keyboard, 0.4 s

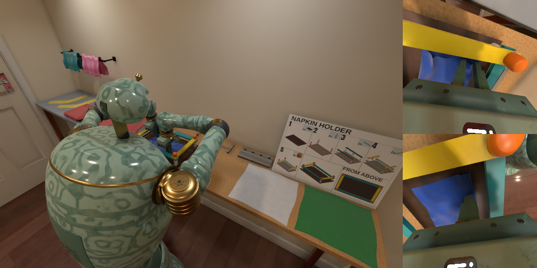R -179 655 768, 0 100 0, -52 0 -86, 0. L -278 649 943, 9 98 16, 47 -18 86, 18. Base. Camera 687, 0 57 82, 100 0 0

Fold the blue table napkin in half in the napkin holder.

L> a2 r14 s2 k1 j1
